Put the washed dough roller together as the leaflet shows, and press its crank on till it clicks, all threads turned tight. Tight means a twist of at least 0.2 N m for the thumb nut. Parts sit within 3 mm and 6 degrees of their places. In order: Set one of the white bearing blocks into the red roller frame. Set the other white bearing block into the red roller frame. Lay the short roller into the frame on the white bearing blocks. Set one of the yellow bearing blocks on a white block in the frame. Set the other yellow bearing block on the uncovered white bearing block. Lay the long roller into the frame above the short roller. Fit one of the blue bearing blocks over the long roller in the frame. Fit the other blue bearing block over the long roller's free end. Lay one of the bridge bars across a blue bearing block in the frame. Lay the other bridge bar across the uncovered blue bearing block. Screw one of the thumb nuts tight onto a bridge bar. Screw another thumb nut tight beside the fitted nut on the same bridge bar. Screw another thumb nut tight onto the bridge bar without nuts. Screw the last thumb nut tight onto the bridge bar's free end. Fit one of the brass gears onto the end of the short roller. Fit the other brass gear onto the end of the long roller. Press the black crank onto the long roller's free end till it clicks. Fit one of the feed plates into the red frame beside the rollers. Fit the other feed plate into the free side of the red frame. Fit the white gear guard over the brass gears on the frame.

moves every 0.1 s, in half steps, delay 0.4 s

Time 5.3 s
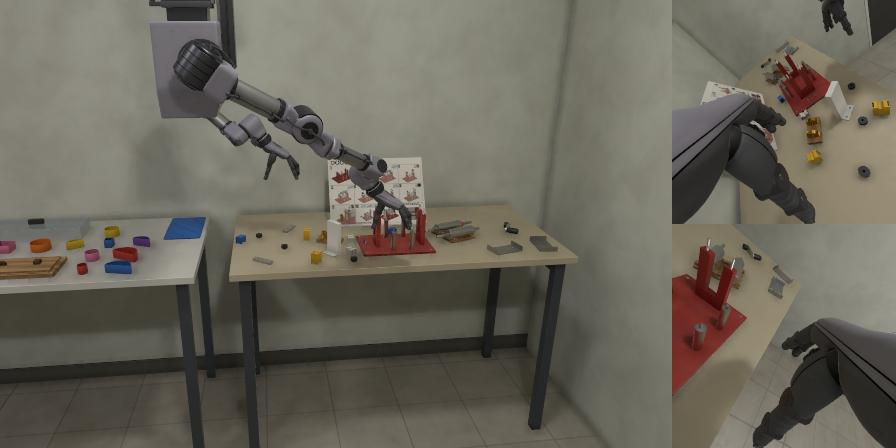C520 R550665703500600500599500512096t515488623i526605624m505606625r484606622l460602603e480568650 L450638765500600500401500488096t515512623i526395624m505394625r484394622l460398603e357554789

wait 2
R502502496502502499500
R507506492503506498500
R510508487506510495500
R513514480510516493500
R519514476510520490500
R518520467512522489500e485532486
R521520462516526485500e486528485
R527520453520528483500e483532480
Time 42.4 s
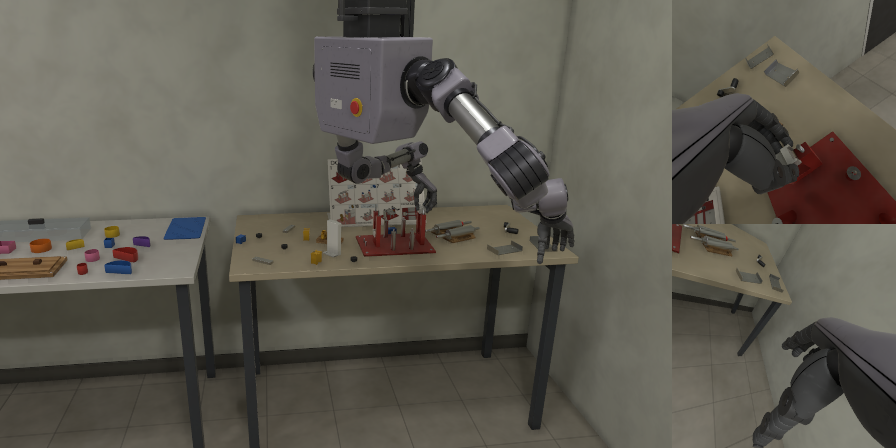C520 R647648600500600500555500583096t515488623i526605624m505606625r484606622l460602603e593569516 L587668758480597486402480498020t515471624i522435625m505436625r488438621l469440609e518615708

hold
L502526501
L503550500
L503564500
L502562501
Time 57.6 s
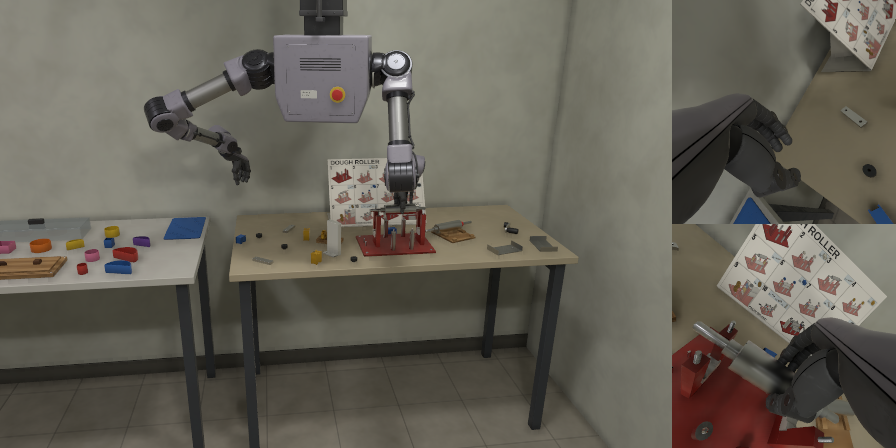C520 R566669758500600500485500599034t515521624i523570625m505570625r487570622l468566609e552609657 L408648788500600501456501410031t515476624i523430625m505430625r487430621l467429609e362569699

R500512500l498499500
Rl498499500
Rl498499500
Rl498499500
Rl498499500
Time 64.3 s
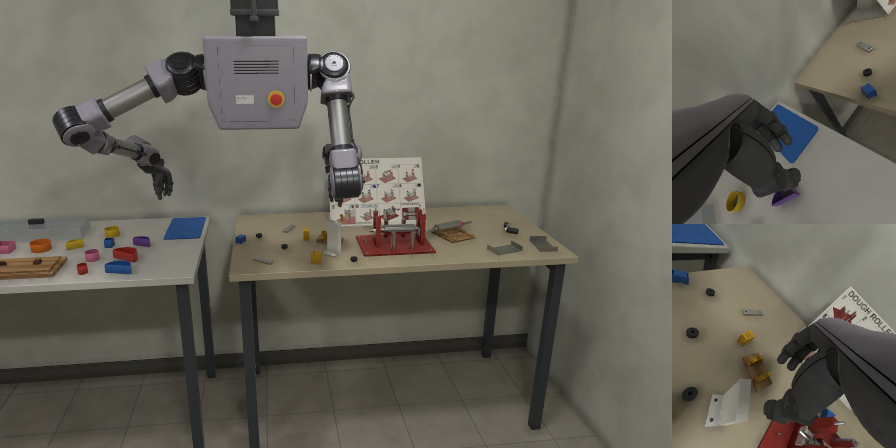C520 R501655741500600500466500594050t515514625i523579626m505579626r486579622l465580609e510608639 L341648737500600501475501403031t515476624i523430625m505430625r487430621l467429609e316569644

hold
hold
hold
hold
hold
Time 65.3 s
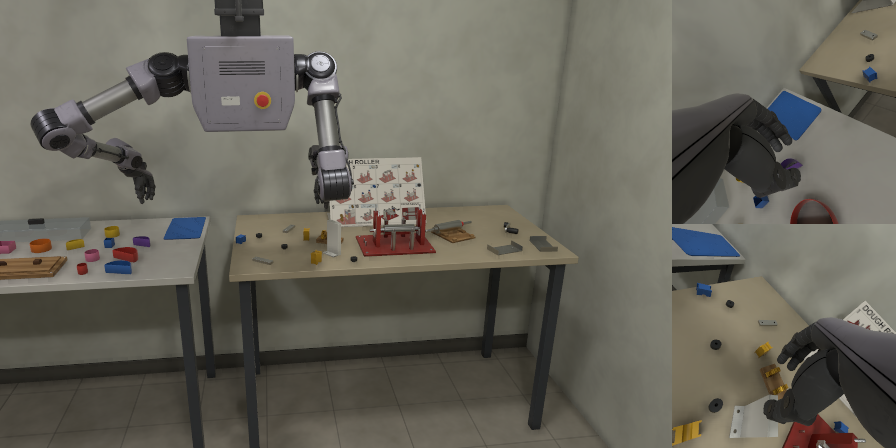C520 R491655737500600500463500593049t515515625i523579626m505579626r486579622l465580609e502608634 L331648728500600501478501402031t515476624i523430625m505430625r487430621l467429609e307569631

R470540561488436498500t500508499i500495499m500498499
R473538555488438497500t500501500i500499500m500499500l500499500
R471540553491438495500t500503500i500498500m500498500
R471540553491438493500t500499500i500502500m500500501
R469544553491438493500m500501500
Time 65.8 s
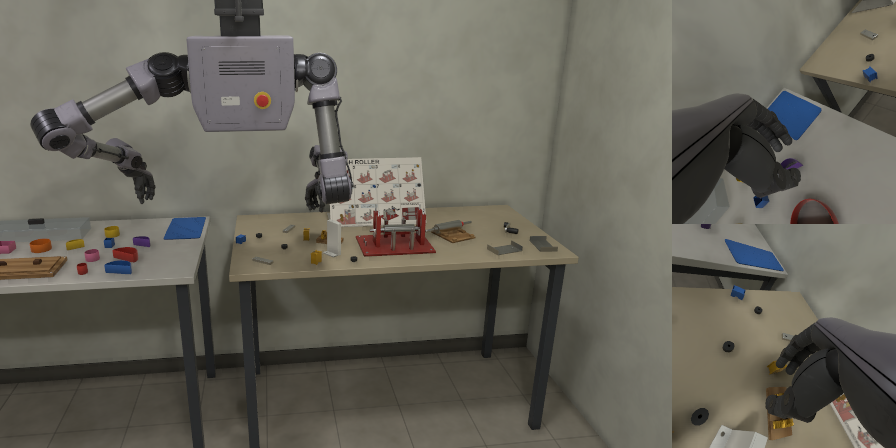C520 R484665751503600493429507570037t515520625i523572626m505572626r487572622l467573609e502617656 L331648728500600501478501402031t515476624i523430625m505430625r487430621l467429609e307569631

R471550553493442491500t500499500
R471556551495446491500
R477556539497456494500
R485546522499472496500m500499500
R495536505
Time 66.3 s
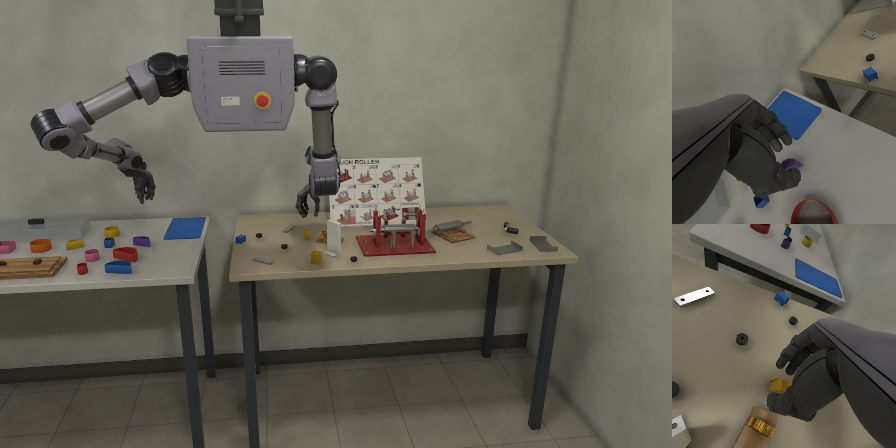C520 R477676764514598488404516521033t515523624i523571625m505572626r487571622l467572609e493621686 L331648728500600501478501402031t515476624i523430625m505430625r487430621l467429609e308569631

R500522502
R502510500500500498500
hold
R498500500500500500500
hold
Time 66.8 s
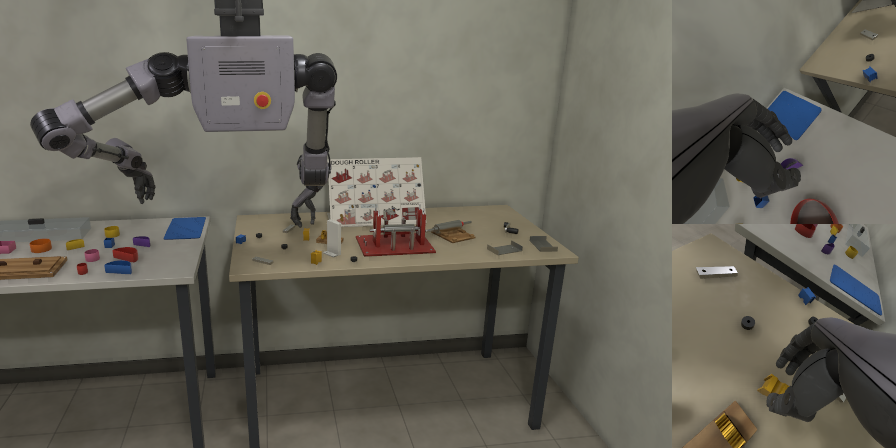C520 R473688771521597491402520494034t515523624i523571625m505571625r487571622l467572609e484617703 L331648728500600501478501402031t515476624i523430625m505430625r487430621l467429609e307569631

R500502498
R500514498
R498528498
R498536500
R498532500
R500526500
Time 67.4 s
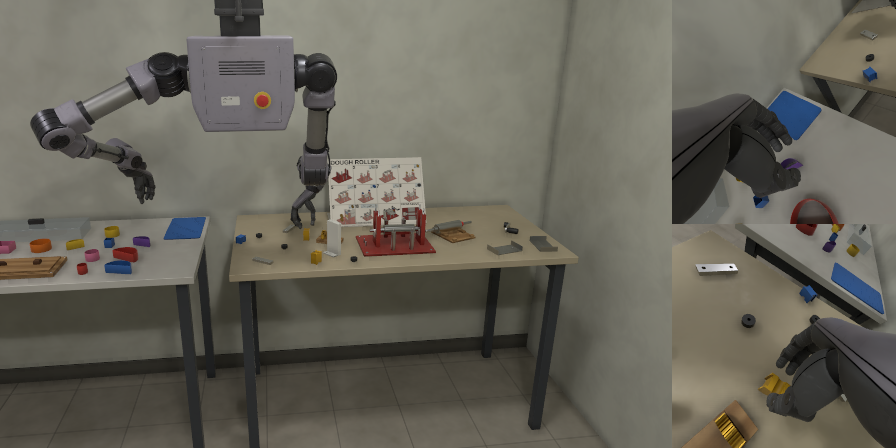C520 R473689771521597491402521494034t515523624i523571625m505571625r487571622l467572609e484617704 L331648728500600501478501402031t515476624i523430625m505430625r487430621l467429609e307569631

R500520500
hold
hold
R500500500
hold
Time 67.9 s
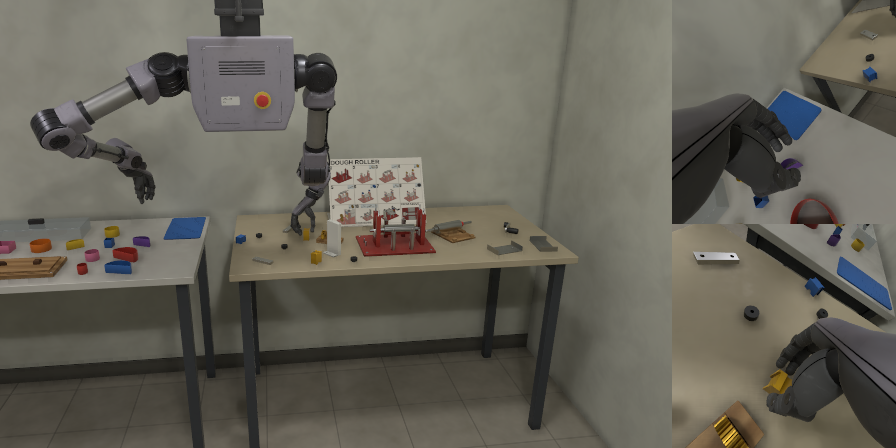C520 R473696771521597491402521494034t515523624i523571625m505571625r487571622l467572609e484616706 L331648728500600501478501402031t515476624i523430625m505430625r487430621l467429609e307569631

Rt500502500i500498500m500498500r500498500l500498500
Rt500505500i500495500m500495500r500495500l501495500
Rm500495500r500495500
Rt500504500i500495500m500495500r500495500l501495500
Rt500504500i500495500m500496500r500495500l501495500
Rt500501500i500499500m500499500
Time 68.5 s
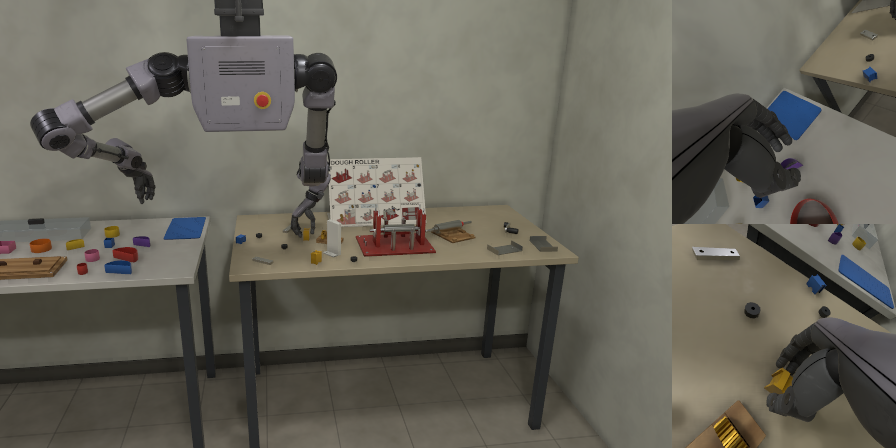C520 R473698771521597491402521494033t515523624i523571625m505570625r487571622l467572609e484616707 L331648728500600501478501402031t515476624i523430625m505430625r487430621l467429609e307569631

Rt500505498i500498499m500499499r500496500l501496500
Rt501509498i500497499m500498499
Rt501509498i500496499
R500496500t501509498i500495499m500497499r500498499l500499500
R500492500i500494499r500497499l500499500
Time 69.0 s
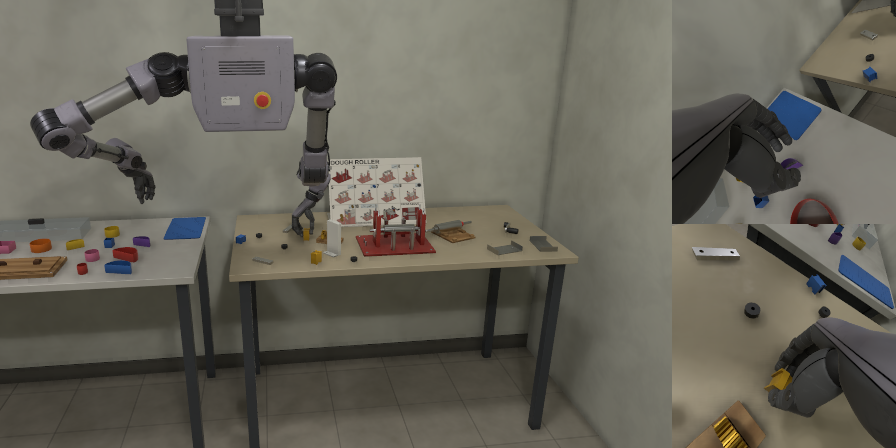C520 R473698771521597491402521494022t515528625i522565626m505564626r488563622l468564609e484616707 L331648728500600501478501402031t515476624i523430625m505430625r487430621l467429609e307569631

R500482500l500499500
R500474500t500509498m500497499r500498499
R500462500
R500460500
R500470502
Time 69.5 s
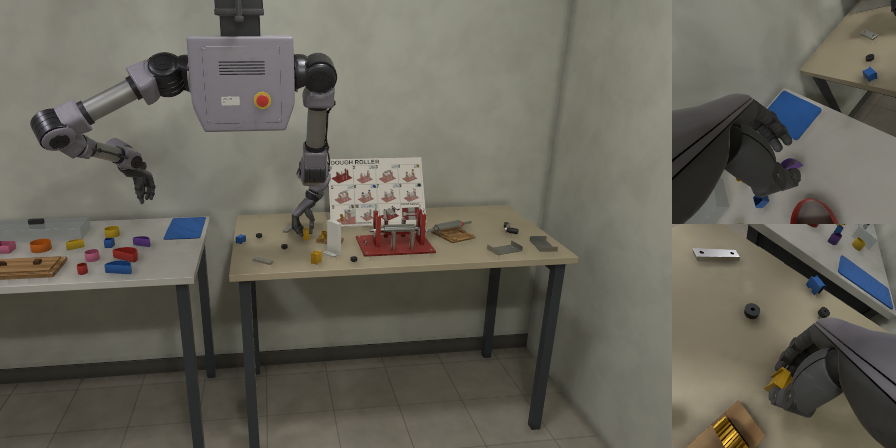C520 R473697771521597491402521494020t515530624i522565625m505564625r488561622l469561609e484616706 L331648728500600501478501402031t515476624i523430625m505430625r487430621l467429609e307569631

hold
hold
hold
hold
hold
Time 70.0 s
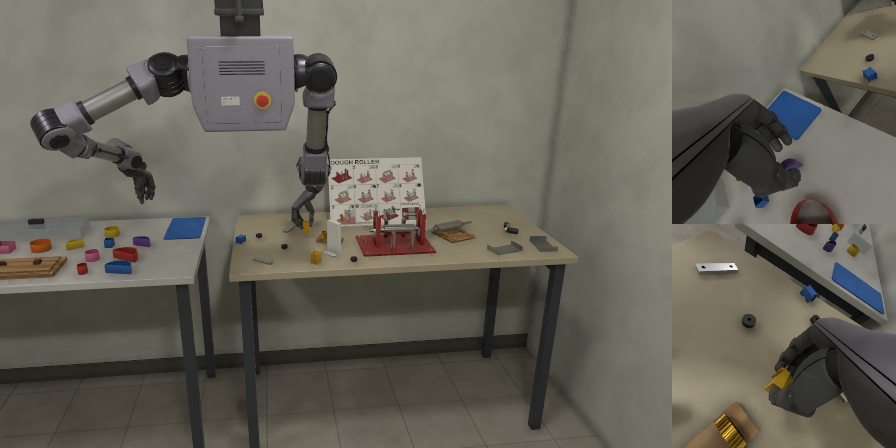C520 R473689771521597491402521494020t515529624i522565626m505564625r488561621l469560609e484617703 L331648728500600501478501402031t515476624i523430625m505430625r487430621l467429609e307569631

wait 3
R510480499
R524460499500498500500
R553448495500496502500
R580444492500496502500
R597446486498496502500
R601450484498494502500
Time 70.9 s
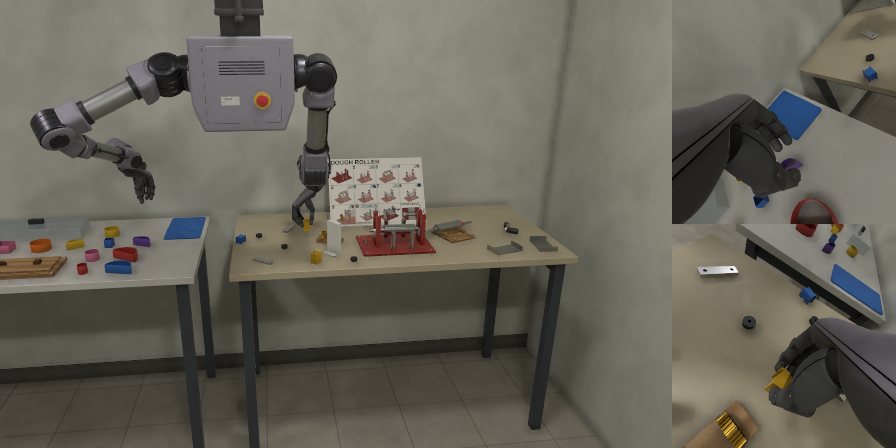C520 R474686771521597491402521494020t515529624i522565626m505564625r488561621l469560609e485617703 L331648728500600501478501402031t515476624i523430625m505430625r487430621l467429609e307569631

R603454483498492502500
R601456482498492502500
R599458480498492504500
R601458479498492504500
R602458475498492502500
